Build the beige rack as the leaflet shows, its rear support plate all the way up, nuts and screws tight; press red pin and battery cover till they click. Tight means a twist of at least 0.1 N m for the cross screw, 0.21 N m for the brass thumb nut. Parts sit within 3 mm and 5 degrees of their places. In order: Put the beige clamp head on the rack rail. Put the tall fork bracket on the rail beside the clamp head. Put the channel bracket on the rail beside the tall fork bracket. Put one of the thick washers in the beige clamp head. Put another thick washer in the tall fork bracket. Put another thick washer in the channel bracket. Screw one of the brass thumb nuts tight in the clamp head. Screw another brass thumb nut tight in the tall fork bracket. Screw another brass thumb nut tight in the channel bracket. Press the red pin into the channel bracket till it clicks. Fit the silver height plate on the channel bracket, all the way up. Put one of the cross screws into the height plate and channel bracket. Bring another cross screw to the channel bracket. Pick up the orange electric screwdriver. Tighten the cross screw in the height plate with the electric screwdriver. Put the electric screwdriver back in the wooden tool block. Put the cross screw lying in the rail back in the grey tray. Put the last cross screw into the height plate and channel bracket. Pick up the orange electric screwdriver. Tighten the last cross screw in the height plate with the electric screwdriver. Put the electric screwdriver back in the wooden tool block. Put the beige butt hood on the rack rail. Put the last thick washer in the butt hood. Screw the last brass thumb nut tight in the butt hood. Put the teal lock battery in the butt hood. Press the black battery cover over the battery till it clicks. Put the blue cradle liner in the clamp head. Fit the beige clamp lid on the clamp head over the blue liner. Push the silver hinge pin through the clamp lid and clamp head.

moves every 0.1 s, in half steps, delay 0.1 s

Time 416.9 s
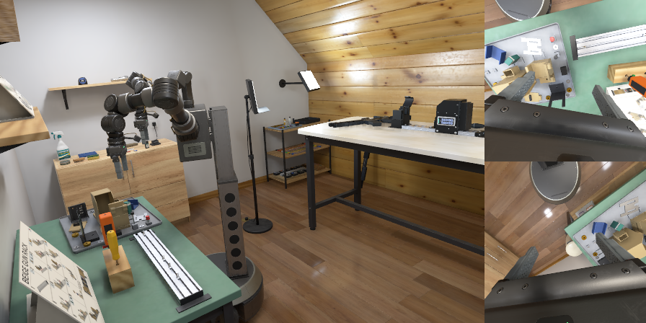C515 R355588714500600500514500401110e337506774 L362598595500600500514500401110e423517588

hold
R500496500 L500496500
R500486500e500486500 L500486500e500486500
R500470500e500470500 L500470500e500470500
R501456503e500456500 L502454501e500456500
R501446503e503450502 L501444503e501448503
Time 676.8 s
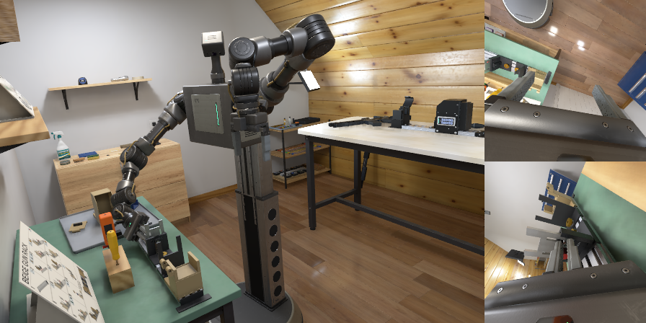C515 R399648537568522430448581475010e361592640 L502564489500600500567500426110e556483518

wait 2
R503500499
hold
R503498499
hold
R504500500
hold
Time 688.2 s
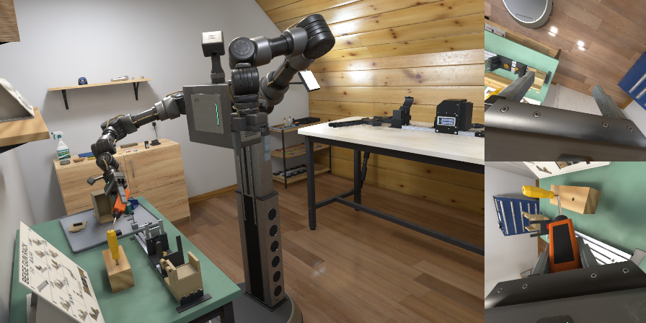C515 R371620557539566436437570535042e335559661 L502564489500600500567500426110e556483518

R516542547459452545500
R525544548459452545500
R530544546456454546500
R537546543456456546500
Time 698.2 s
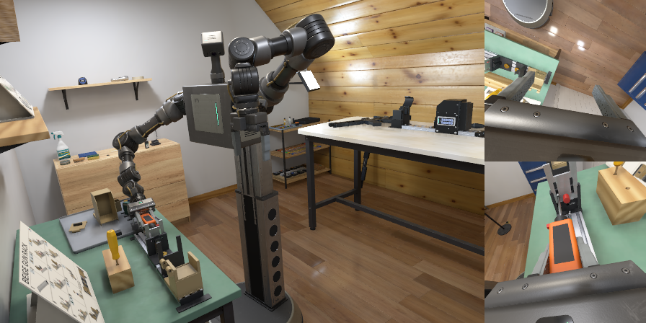C515 R389650572547550427416500446042e342580673 L502564489500600500567500426110e556483518

hold
hold
hold
hold
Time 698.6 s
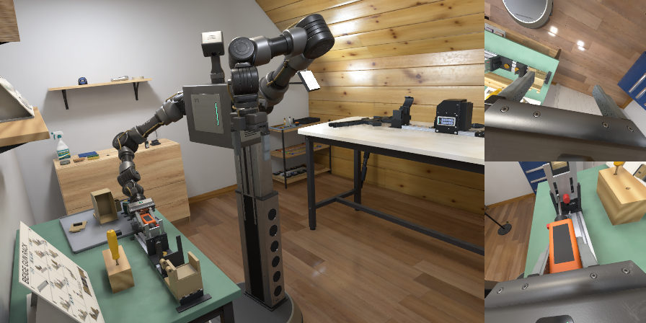C515 R389650572547550427416500446042e342580673 L502564490500600500567500426110e556483518

hold
hold
hold
hold
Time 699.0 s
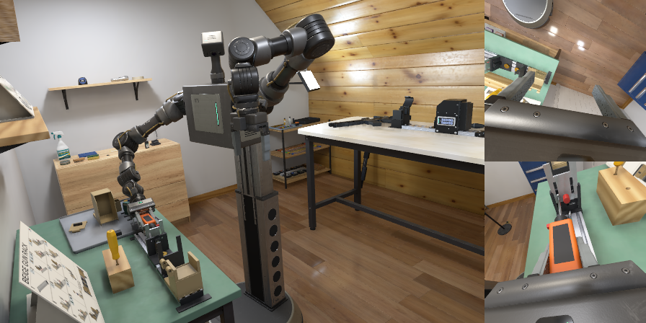C515 R389650572547550427416500446042e342580673 L502564490500600500567500426110e556483518

hold
hold
hold
hold
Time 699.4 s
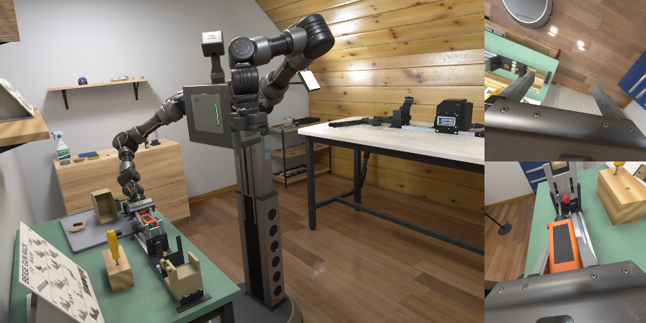C515 R389650571547550427416500446042e342580673 L502564490500600500567500426110e556483518

hold
hold
hold
R507496492
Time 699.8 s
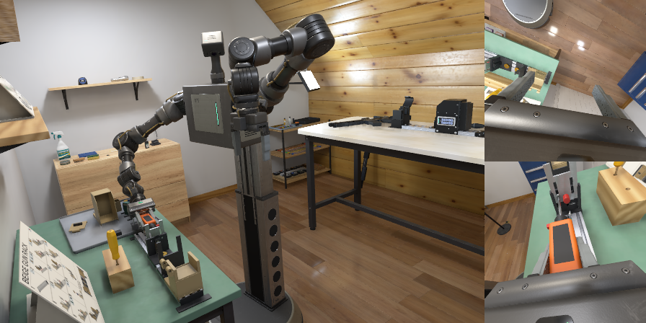C515 R389650571546550427416499446042e342580673 L502564490500600500567500426110e556483518

hold
hold
hold
hold
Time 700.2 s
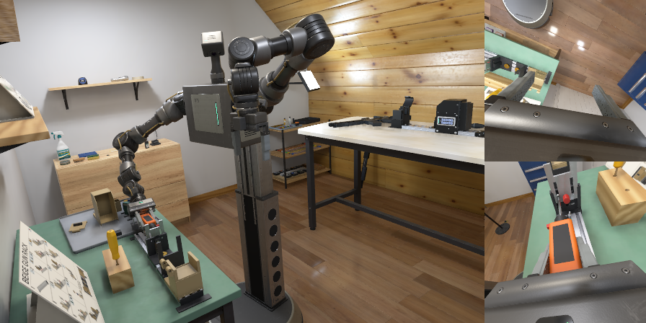C515 R389650571546550427416498446042e342580673 L502564490500600500567500426110e556483518

hold
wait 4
R504496498499500497500
R501496503
R500496504498500499500
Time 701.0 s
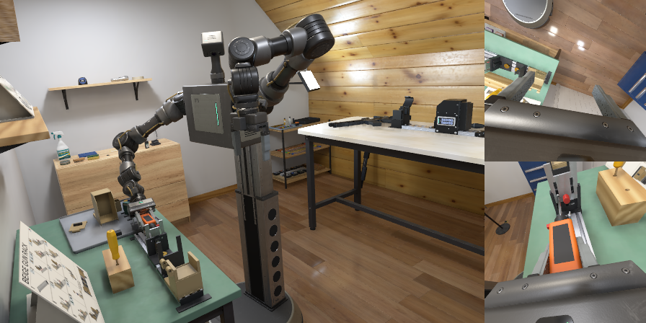C515 R389650571546551427416498446042e342580673 L502564489500600500567500426110e556483518

R497496505497500501500
R497496505496500502500
R497496505495500501500
R495498509495500501500 L499498502
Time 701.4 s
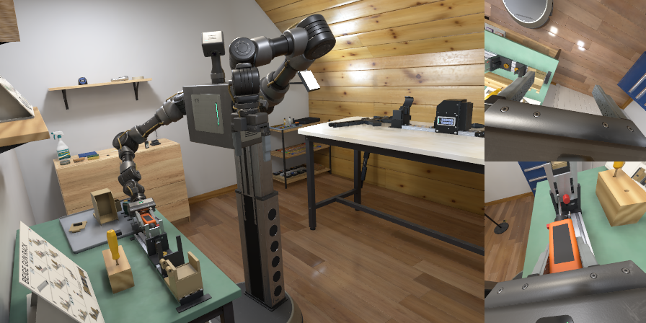C515 R389650572545551427416496446042e341580673 L503564489500600500567500426110e556483518

R494498510
R497498505
hold
hold
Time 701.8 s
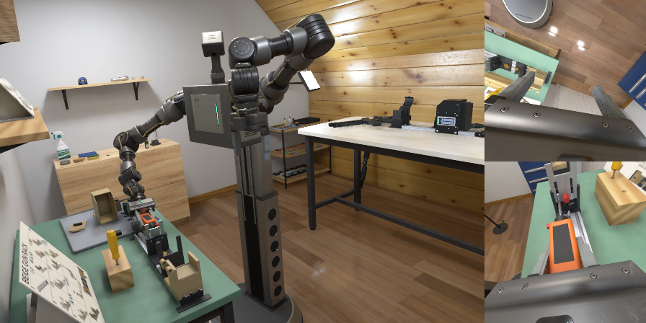C515 R388650573545549425416495446042e342580675 L502564489500600500567500426110e556483518

hold
R493500515501500498500
R482500526503500495500
R465500523504500493500
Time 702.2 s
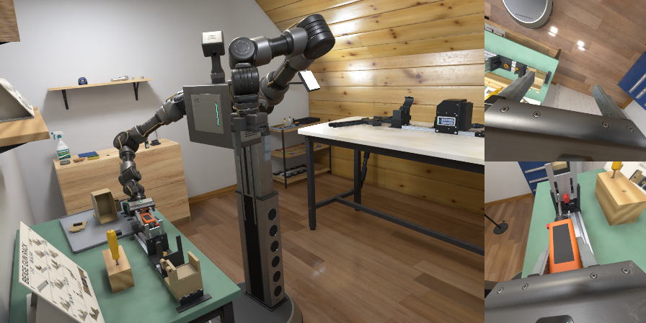C515 R387650574545550426416496446042e341580676 L502564489500600500567500426110e556483518

R456498504503500495500
R455498482502500497500
R464498467
R484498465
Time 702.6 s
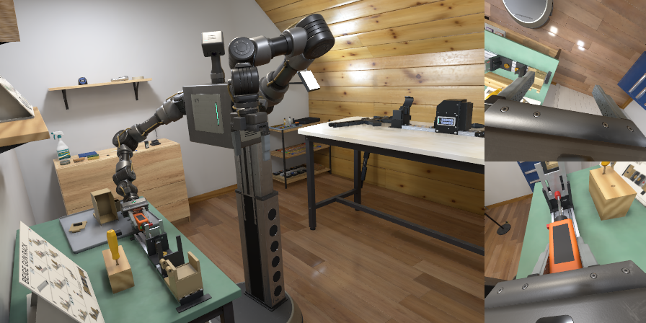C515 R380650575547550427416500446042e340578677 L502564489500600500567500426110e556483518

R502498471
R511498481
R510498487
R506498490
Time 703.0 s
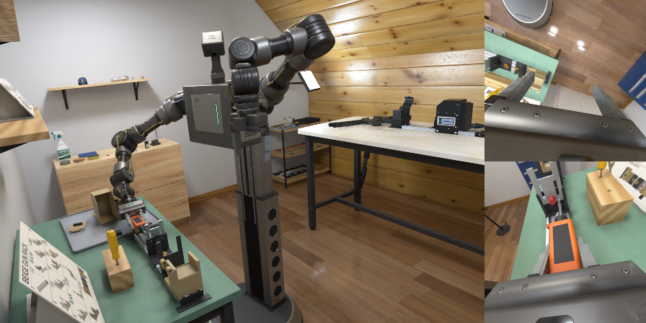C515 R379650569547550427416500446042e341578672 L502564489500600500567500426110e556483518

R506498490
hold
R502498497
hold
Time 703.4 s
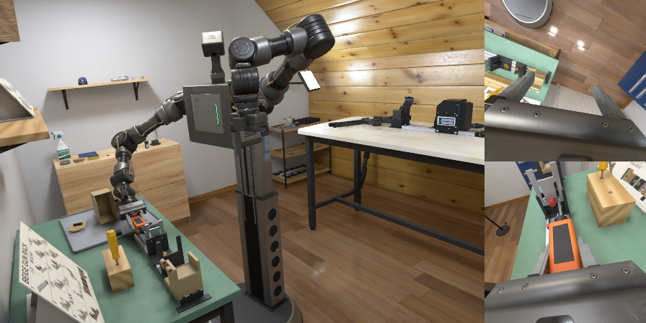C515 R380650567547550427416500446042e341579670 L502564489500600500567500426110e556483518

hold
hold
R501498498
R503498495
hold
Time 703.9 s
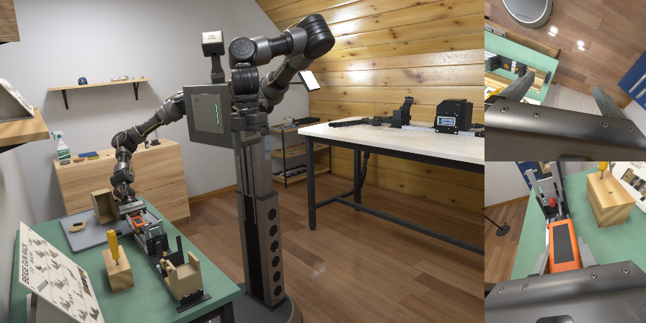C515 R380650567547550427416500446042e341579670 L502564489500600500567500426110e556483518

L502500501
hold
hold
R494498513
R486498522
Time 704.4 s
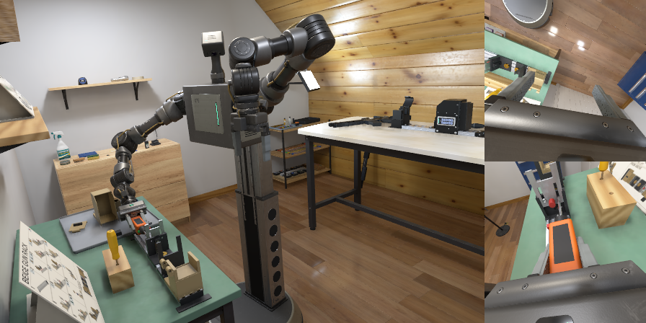C515 R381650566547550427416500446042e342579669 L502564489500600500567500426110e556483518

hold
hold
R502496497
R503498490
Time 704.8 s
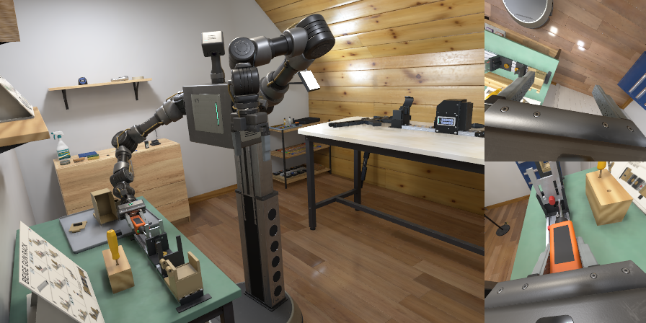C515 R379650569547550427416500446042e341578672 L502564489500600500567500426110e556483518

R507498488
R506498490
hold
R501498498
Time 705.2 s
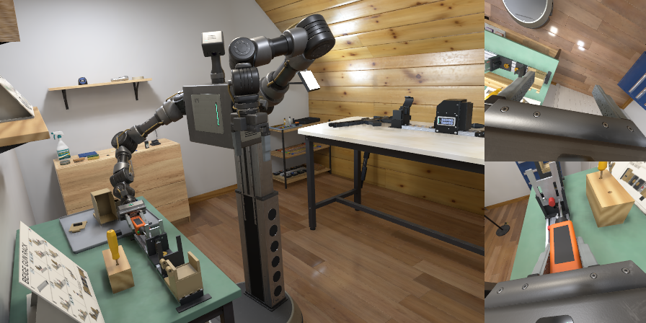C515 R380650567547550427416500446042e341579670 L502564489500600500567500426110e556483518

hold
hold
hold
R501498498
R503498495
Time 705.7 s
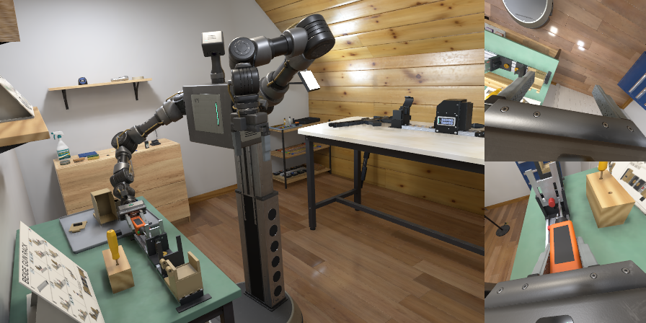C515 R380650567547550427416500446042e341579670 L502564489500600500567500426110e556483518

hold
hold
hold
R494498513
R489498522
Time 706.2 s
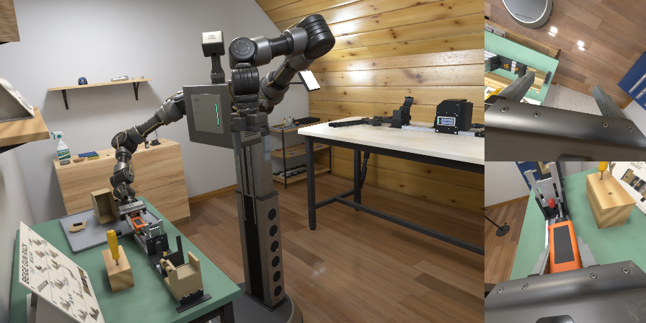C515 R380650566547550427416500446042e342579669 L502564489500600500567500426110e556483518

R488498521
hold
R501498498
R505498491
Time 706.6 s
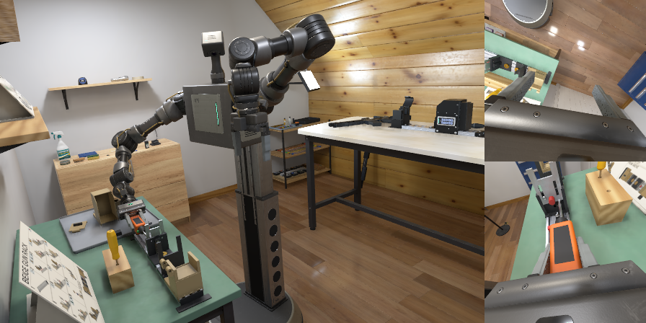C515 R379650569547550427416500446042e341578672 L502564489500600500567500426110e556483518

R509498489
R508498491
R506498494
hold
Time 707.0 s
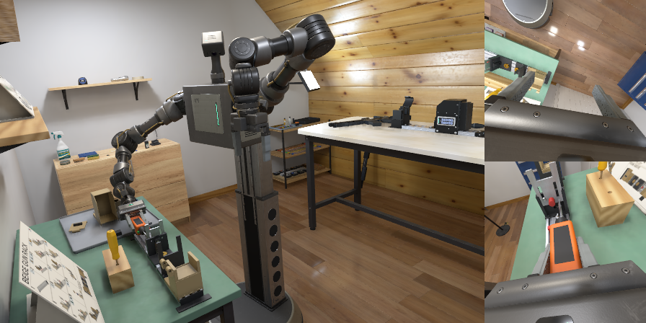C515 R380650567547550427416500446042e341579670 L502564489500600500567500426110e556483518

hold
hold
R501498498
R503498495
hold
